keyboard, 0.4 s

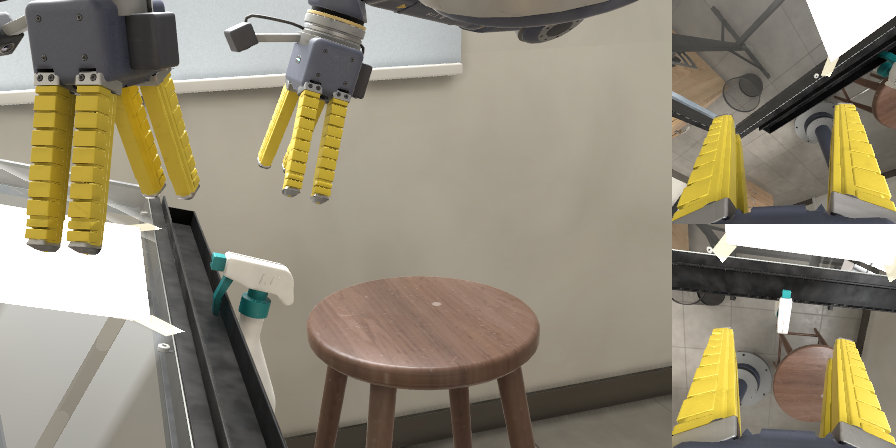R -58 190 786, -33 94 -9, -27 0 96, 110. L -157 150 521, 0 100 0, 26 0 96, 110. Camera 1058, -1 29 96, 100 4 0

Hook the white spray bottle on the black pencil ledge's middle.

R> d4 r12 w1
